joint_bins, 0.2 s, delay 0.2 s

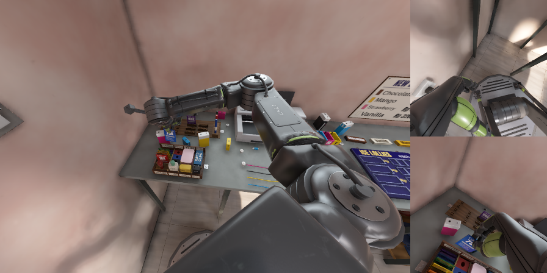R joints 89 32 -96 103 49 -94 115, 542 -144 980, 10 6 -99, 76 -65 4, 0, tips 15 41 124, 24 53 125, 6 53 126, -10 42 56, -22 42 51. L joints -44 12 5 107 41 -56 7, 110 187 631, -40 -54 -74, -85 -8 52, 96, tips 15 12 123, 21 -106 124, 4 -106 125, -13 -107 122, -28 -104 102. Torso joints 448. Base. Head -33 48. Camera 87 -43 1416, 57 -36 -74, -54 -84 0

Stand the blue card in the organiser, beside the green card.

123 123 122 124 123 133 135 0 128 128 128 128 128 128 128 128 128 128 128 128 128 128 128 128 128 128 128 128 128 128 255 128 128 128 128 128 128 128 128 128 128 128 128 128 128 128 128 128 128 128 128 128
